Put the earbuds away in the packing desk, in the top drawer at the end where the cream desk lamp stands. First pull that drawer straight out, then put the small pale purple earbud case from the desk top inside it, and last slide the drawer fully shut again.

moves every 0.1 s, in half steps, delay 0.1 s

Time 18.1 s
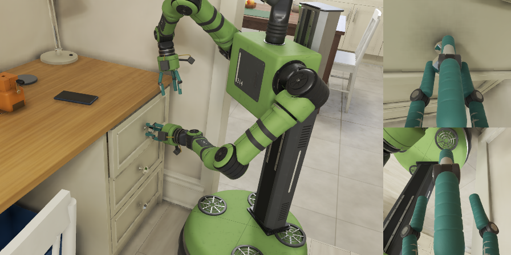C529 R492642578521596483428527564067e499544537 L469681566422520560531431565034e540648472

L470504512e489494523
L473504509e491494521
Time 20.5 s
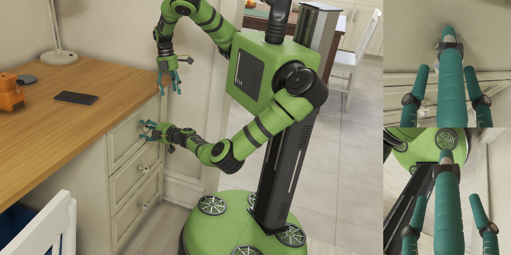C529 R491642578521596482428527564067e499544537 L466681567423521560531430565055e539647472

L556486459e518504438
L563484454e520502431
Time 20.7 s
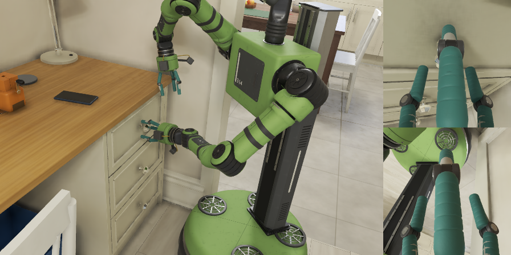C529 R491642578521596482428527564067e499544537 L468680566423521560531431565067e540647471

L564484451e524502432
L555486457e525502442
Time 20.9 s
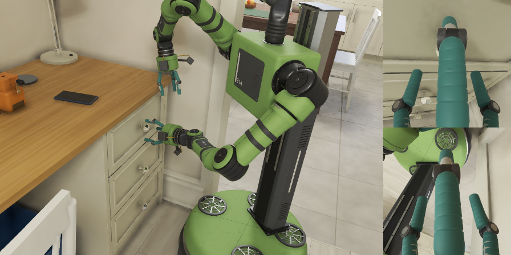C529 R491642578521596482428527564067e499544537 L473679562423521560531431565077e541648465

L545488466e522502455
L528492479e514502472
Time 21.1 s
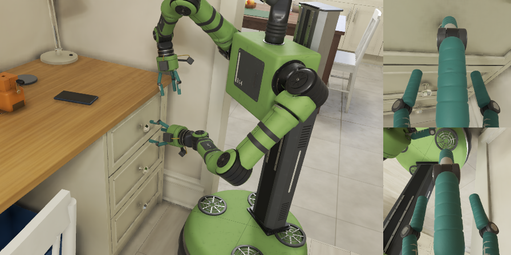C529 R491642578521596482428527564067e499544537 L479678557423522560531431565077e544648458

Le507502486
hold
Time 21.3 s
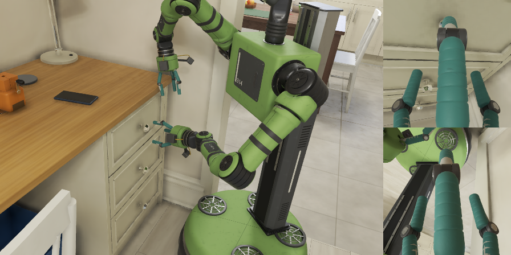C529 R491642578521596482428527564067e499544537 L481677556423522560531430565077e545648456

hold
hold
